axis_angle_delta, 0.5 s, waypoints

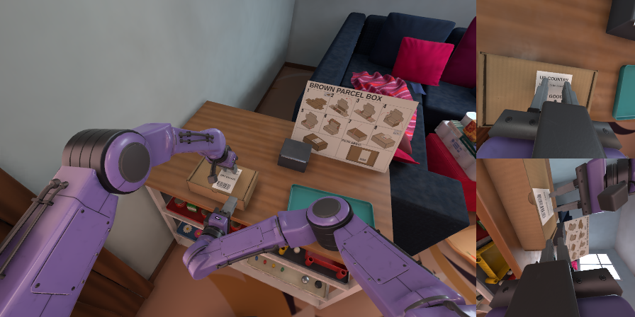R 495 1 903, 90 -40 -18, 17 -7 98, 10. L 645 6 895, 27 -27 -93, -45 -89 13, 30. Base. Head -2 48. Camera 130 -3 1529, 67 -3 -75, -4 -100 0

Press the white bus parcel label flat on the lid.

right position: -2.2 -4.6 0.1; rotation: -0.19 -0.90 -0.40 1.1
left position: -2.1 1.0 -1.1; rotation: -0.04 0.98 0.17 0.1
base: 0.0 0.0 -0.1
head: -0.2 0.0
